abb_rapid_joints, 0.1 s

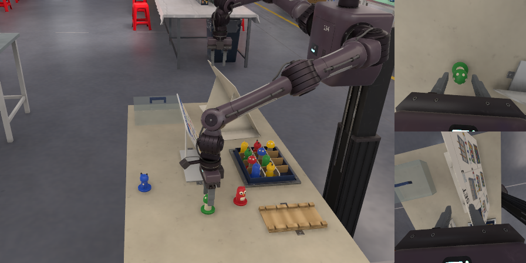R joints 135 67 -135 105 -83 15 40, 442 -383 312, 0 0 -100, -99 12 0, 43. L joints 80 22 -125 41 -56 21 -60, 609 306 60, 0 0 -100, 4 -100 0, 56. Torso joints 842. Base. Camera 833 1320 840, -15 -88 -46, -99 16 3
T_ROB_R: MoveAbsJ [134.9,66.9,-135.3,105.4,-82.9,14.7,39.9], vmax, fine, tool0;
T_ROB_R: g_MoveTo 42.6;
T_ROB_L: MoveAbsJ [80.1,22.5,-124.7,40.7,-55.9,21.2,-60.2], vmax, fine, tool0;
T_ROB_L: g_MoveTo 55.7;
Set_torso [842.0];
Set_base [0.0,0.0,0.0];

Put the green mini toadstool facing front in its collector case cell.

T_ROB_R: MoveAbsJ [134.9,66.9,-135.3,105.5,-82.9,14.7,39.9], vmax, fine, tool0;
T_ROB_L: MoveAbsJ [78.4,21.3,-125.0,38.3,-54.7,21.8,-60.4], vmax, fine, tool0;
T_ROB_L: g_MoveTo 28.7;
Set_base [0.0,0.1,0.0];
